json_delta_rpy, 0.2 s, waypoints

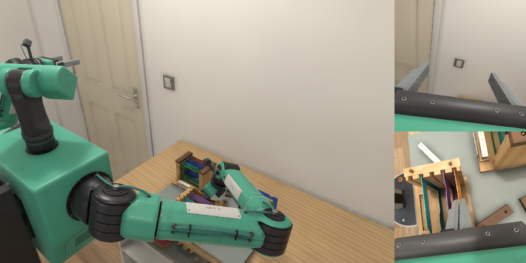R 555 -162 123, -1 52 -86, 100 1 0, 0. L 419 455 626, 100 5 -7, 5 -100 5, 110. Base. Camera -220 -757 1009, 67 55 -50, 63 -78 -1

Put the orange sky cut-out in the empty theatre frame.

{"right": {"position": {"x": 0.0, "y": 0.4, "z": -0.8}, "grip": 0.14}, "left": {"position": {"x": 0.3, "y": 0.0, "z": -0.1}}, "base": {"forward": 0.0, "left": 0.1, "turn_left": 0.0}}
